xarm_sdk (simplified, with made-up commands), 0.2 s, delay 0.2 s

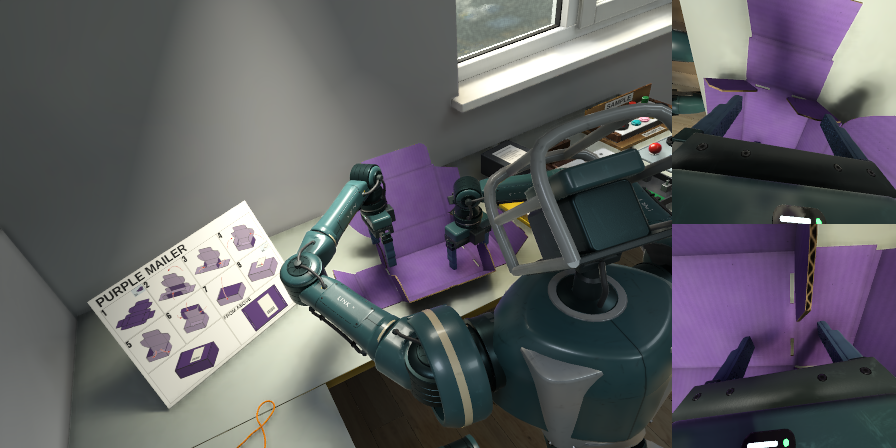R 476 -27 815, 1 0 -100, 25 -97 0, 89. L 503 189 900, -15 -2 -99, 99 7 -15, 110. Base. Camera -367 358 1698, 79 -6 -61, -22 -96 -19
right.set_servo_cartesian([475.9, -26.8, 814.6, 180.0, -0.5, 14.6])
right.set_gripper_position(688)
left.set_servo_cartesian([502.6, 189.5, 899.7, -171.2, 0.5, 94.3])
left.set_gripper_position(850)
base.move(0.0, 0.0, 0.0)

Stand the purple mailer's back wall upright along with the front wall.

right.set_servo_cartesian([476.2, -31.8, 787.7, 178.2, 0.5, 12.1])
right.set_gripper_position(692)
left.set_servo_cartesian([459.5, 185.6, 891.5, -167.1, 0.1, 94.3])
base.move(0.0, 0.1, 0.0)
